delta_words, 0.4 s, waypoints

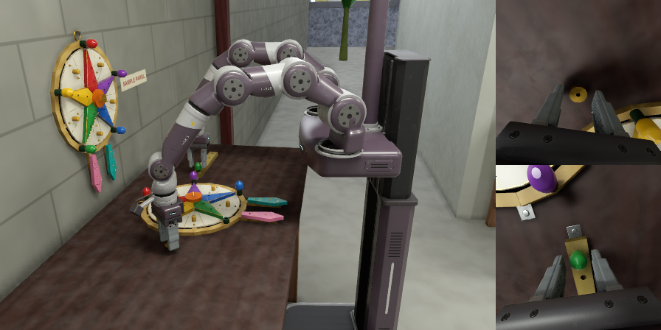R -209 591 1487, 0 100 0, -98 0 19, 42. L -231 614 970, 0 100 0, -56 0 83, 46. Base. Camera 642, -1 37 93, 100 2 0

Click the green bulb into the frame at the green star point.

R down 14 away 1 tipaway 0 L right 1 down 13 tipaway 0 B500500500
